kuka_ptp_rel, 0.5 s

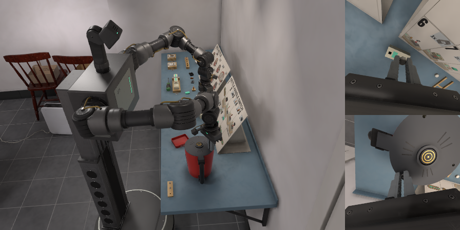R joints 97 0 -111 81 -69 10 129, 538 -19 196, 1 1 -100, -68 73 0, 8. L joints 95 63 -122 95 -62 0 -23, 459 503 123, 0 0 -100, 58 -82 0, 16. Torso joints 831. Base. Camera 623 -1080 1219, -19 77 -61, 98 19 -7

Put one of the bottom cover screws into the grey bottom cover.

R: PTP_REL {A1 -1.27, A2 -0.17, A3 2.18, A4 -1.09, A5 -2.74, A6 -1.33, A7 22.63}
R: GRIP(19.5)
L: PTP_REL {A1 -0.13, A2 0.02, A3 -0.02, A4 0.00, A5 0.15, A6 -0.08, A7 -0.02}
L: GRIP(8.7)
SET_torso({t1 1.1})
